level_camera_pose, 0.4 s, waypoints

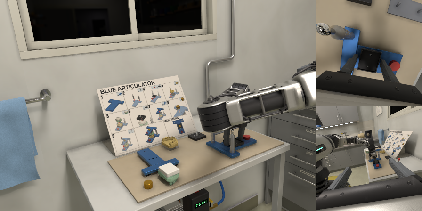R 633 205 1031, -91 15 -38, -39 -6 92, 110. L 272 436 926, -6 99 12, 88 0 47, 66. Base. Camera 474, -2 28 96, 100 8 0
R658551508409515462461494592110 L568609481494599512588500547066 B500500500

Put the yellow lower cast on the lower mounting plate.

L568605481494599512588500547065
